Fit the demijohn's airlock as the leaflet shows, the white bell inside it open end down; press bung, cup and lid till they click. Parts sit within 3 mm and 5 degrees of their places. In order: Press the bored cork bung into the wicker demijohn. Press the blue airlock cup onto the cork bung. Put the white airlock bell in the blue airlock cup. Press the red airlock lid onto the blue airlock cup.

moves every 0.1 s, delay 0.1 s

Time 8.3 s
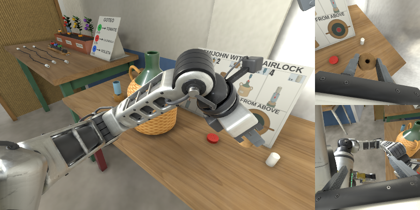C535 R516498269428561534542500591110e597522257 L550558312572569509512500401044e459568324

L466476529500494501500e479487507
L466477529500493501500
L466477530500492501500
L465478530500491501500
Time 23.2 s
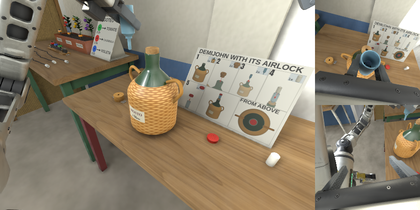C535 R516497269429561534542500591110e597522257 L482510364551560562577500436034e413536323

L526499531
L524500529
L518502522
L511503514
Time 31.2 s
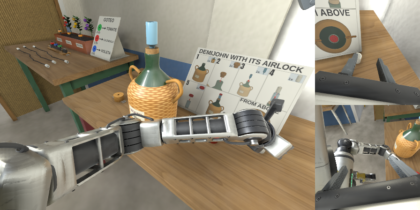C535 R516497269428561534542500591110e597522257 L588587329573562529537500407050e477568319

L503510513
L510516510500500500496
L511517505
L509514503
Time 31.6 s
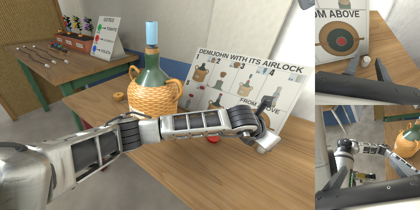C535 R516497269429561534542500591110e597522257 L589591335573562529537500407042e477568319

L505508502
hold
hold
L500500500500500500460
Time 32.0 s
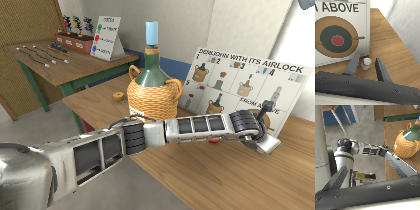C535 R516497269429561534542500591110e597522257 L591595336573562529537500407042e480569318

L500500500500500500460
L500500500500500500462
hold
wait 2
L499487500
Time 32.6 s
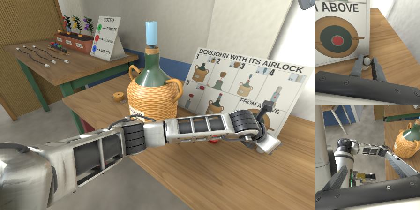C535 R516497269428561534542500591110e597522257 L591595336573562529537500407023e479569318

L498473501500499500500
L494461501
L489455502500499501500
L482452503500498501500
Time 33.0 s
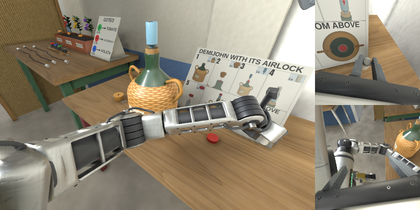C535 R516497269428561534542500591110e597522257 L589582336573562530538500407023e479565320

L477453504
L473456505499498501500
L469458505499498501500
L467460506500498501500
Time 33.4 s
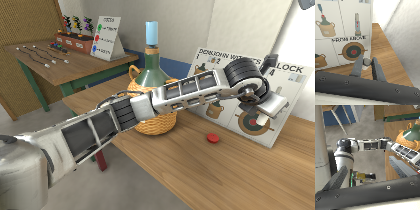C535 R516497269428561534542500591110e597522257 L578561338571563531541500409023e474557326

L465461507500497501500
L463463508499497500500
L461464508499496500500
L460466509500496501500
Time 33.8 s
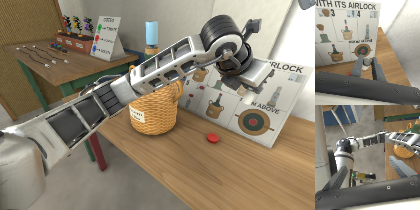C535 R516497269428561534542500591110e597522257 L562544341569563534544500410023e465549330

L460467510500495501500
L459468511499495501500
L459469512500494501500
L458469512500493500500
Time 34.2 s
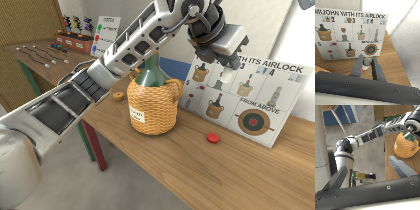C535 R516497269428561534542500591110e597522257 L544529346566564539551500414023e455542333

L457470513500493500500
L457471514500492500500
L457472515500491500500
L457472516500491500500
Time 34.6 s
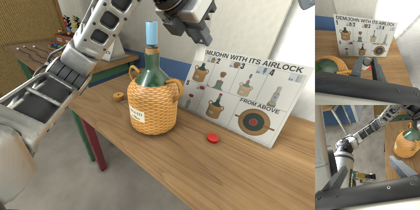C535 R516497269428561534542500591110e597522257 L525516351561563547561500421023e444535333

L456473517500490500500e475481495
L456474518500488500500e472479493
L455475519501487500500e472480491
L456476520501487500500e475481490
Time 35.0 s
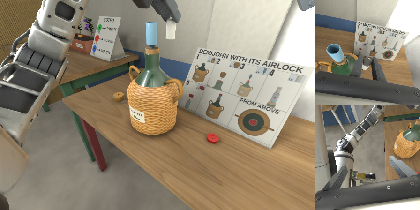C535 R516498269428561534542500591110e597523257 L505504359553563557573500432023e433527331

L459478519501487500500e478483490
L468483516501489499500e483486491
L477488512500492499500e489492494
L488494506500496500500
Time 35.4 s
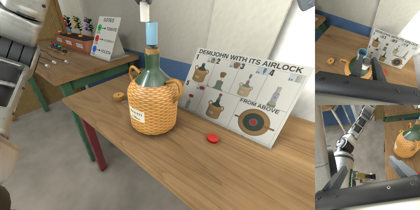C535 R516498269428561534542500591110e597522257 L489495367543562566584500446023e423519327

hold
hold
hold
hold
L506500510
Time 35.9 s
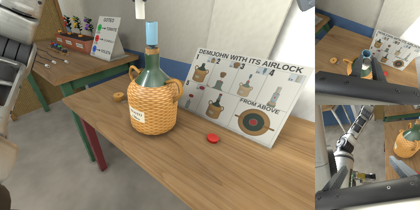C535 R516498269428561534542500591110e597523257 L487495368541562567585500448023e422518326

L512500520
L515500524
L514500522
L509502515
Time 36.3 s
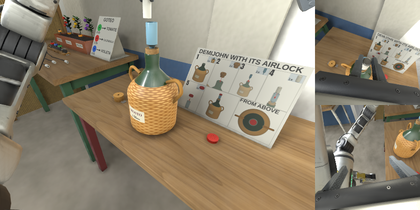C535 R516498270429561534542500591110e597522257 L492495376541563566585500447023e426518328

L504506507
L501510502
L500513500
L500515500
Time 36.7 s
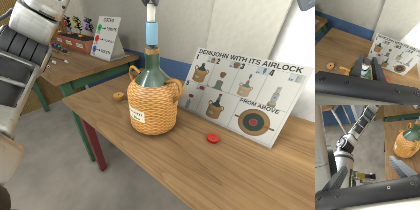C535 R516498269429561534542500591110e597522257 L494498379541562567585500448023e428519328

L500516500
L500517500
L500515500
L500509500
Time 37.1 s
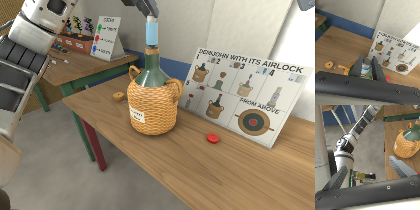C535 R516498269428561534542500591110e597522257 L494505379541562567585500447023e425523328

hold
hold
hold
hold
L500500500500500500523
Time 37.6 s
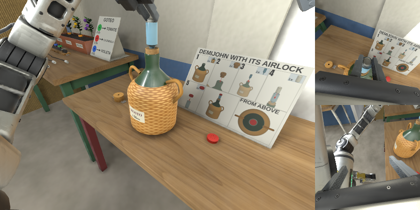C535 R516498269428561534542500591110e597523257 L494507379541562566585500448023e424524328

hold
hold
hold
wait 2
L496490491
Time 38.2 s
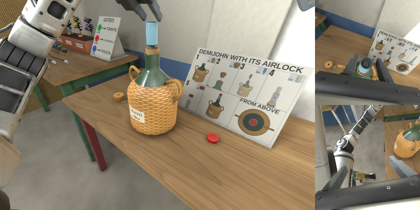C535 R516498269428561534542500591110e597523257 L494507379541562566585500448046e424524328

L495482480500500500524
L504486468500499500500
L516497460500498500500
L525510459499497501500
